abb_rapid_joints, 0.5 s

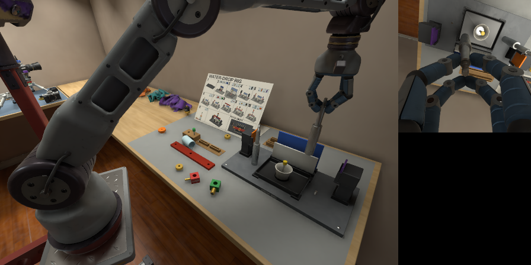R joints 7 41 55 0 83 -137, 988 -85 1069, 1 0 -100, -64 77 0, 8, tips 18 -11 146, 18 13 146, -18 5 145, -18 -4 145. Torso joints 353. Base. Camera 489 -401 1291, 30 80 -52, 92 -38 -6
MoveAbsJ [7.2,41.5,55.2,0.3,82.7,-136.8], vmax, fine, tool0;
g_MoveTo 8.5;
Set_thumb [18.2,-11.0,145.8];
Set_index [18.4,13.5,146.0];
Set_middle [-18.4,5.4,145.2];
Set_ring [-18.4,-4.4,145.0];
Set_torso [353.0];
Set_base [0.0,0.0,0.0];

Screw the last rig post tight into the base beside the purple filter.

MoveAbsJ [11.6,45.6,62.0,0.0,72.0,-153.1], vmax, fine, tool0;
g_MoveTo 0.1;
Set_thumb [18.2,9.5,135.0];
Set_index [18.4,-17.0,129.3];
Set_middle [-18.4,-22.7,127.8];
Set_ring [-18.4,22.9,127.2];
